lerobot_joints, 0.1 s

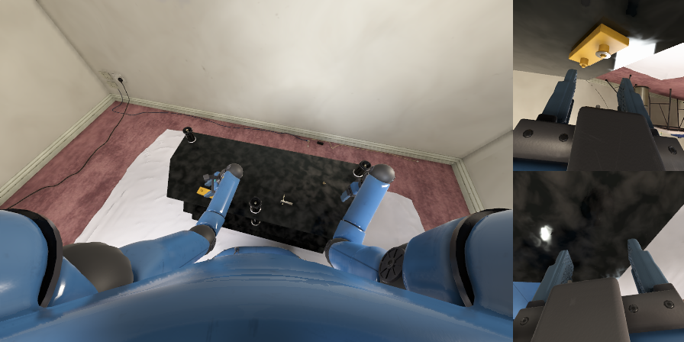R joints 35 9 100 0 -109 -36, 411 -450 563, 0 0 -100, 1 -100 0, 72. L joints -16 14 71 -42 -101 -71, 482 255 502, -7 70 -71, -100 -10 0, 54. Torso joints 407. Base. Head 0 58. Camera 99 0 1318, 52 0 -85, 0 -100 0
{"right_j1.pos": 35.4, "right_j2.pos": 8.9, "right_j3.pos": 100.1, "right_j4.pos": 0.1, "right_j5.pos": -108.8, "right_j6.pos": -35.9, "right_grip.pos": 77, "left_j1.pos": -15.7, "left_j2.pos": 13.6, "left_j3.pos": 71.0, "left_j4.pos": -42.1, "left_j5.pos": -101.0, "left_j6.pos": -71.0, "left_grip.pos": 57, "t1.pos": 407.1, "forward.pos": 0.0, "left.pos": 0.0, "turn_left.pos": 0.0, "pan.pos": -0.1, "tilt.pos": 58.5}

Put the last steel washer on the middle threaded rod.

{"right_j1.pos": 35.4, "right_j2.pos": 8.9, "right_j3.pos": 100.1, "right_j4.pos": 0.1, "right_j5.pos": -108.8, "right_j6.pos": -35.9, "right_grip.pos": 77, "left_j1.pos": -15.9, "left_j2.pos": 14.1, "left_j3.pos": 69.0, "left_j4.pos": -41.8, "left_j5.pos": -100.1, "left_j6.pos": -69.8, "left_grip.pos": 36, "t1.pos": 407.1, "forward.pos": -0.1, "left.pos": 0.2, "turn_left.pos": 0.0, "pan.pos": 0.0, "tilt.pos": 58.5}
